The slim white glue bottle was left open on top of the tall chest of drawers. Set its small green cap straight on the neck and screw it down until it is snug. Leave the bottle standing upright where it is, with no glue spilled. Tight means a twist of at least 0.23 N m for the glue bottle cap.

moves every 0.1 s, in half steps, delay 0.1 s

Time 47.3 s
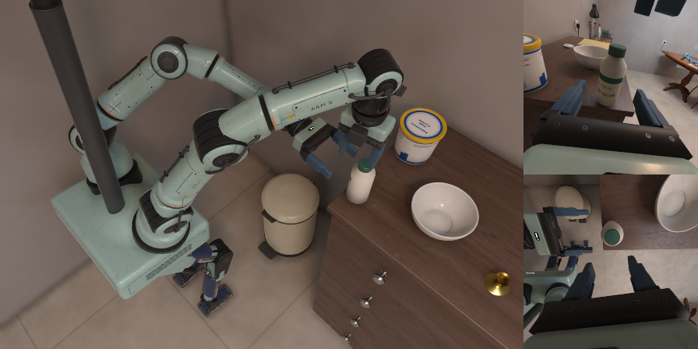C555 R543681380501600500580500440060e473646367 L541710399567517428427500432086e435669457

hold
hold
L500500500
hold
hold
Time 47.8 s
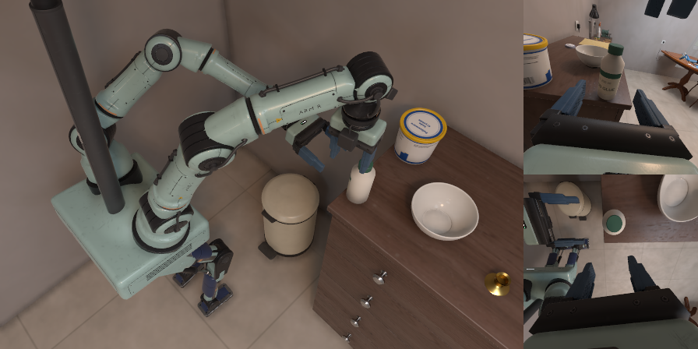C555 R539680377500600500580500440060e469644364 L538709402567517428427500432086e433667459

hold
R500500500
hold
hold
hold
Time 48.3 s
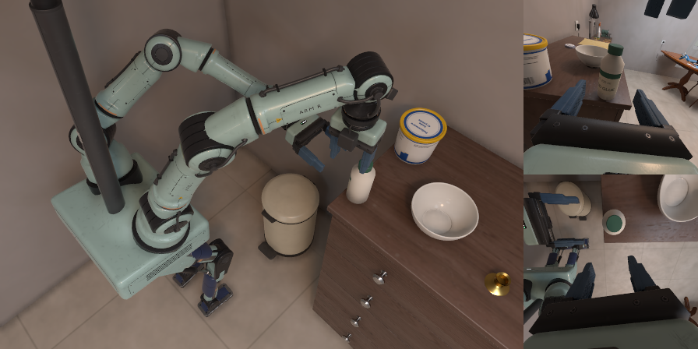C555 R539680377500600500580500440060e469644364 L538709402567517428426500432086e433667459

done
